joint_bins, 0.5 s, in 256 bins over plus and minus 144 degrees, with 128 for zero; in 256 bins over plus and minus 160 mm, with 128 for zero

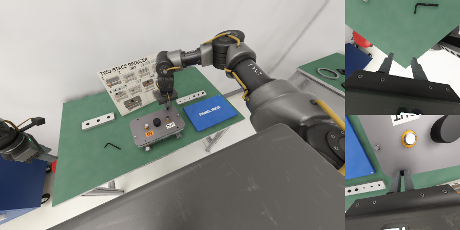R joints 90 21 -106 92 -74 0 158, 537 -168 108, 0 0 -100, -4 100 0, 11. L joints 114 56 -123 122 -72 5 95, 430 380 192, 0 -1 -100, -85 -53 0, 48. Torso joints 801. Base. Camera 116 -27 665, 53 -22 -82, -38 -92 0

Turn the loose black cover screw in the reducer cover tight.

128 128 128 128 128 128 126 59 128 128 128 128 128 128 128 110 128 128 128 128
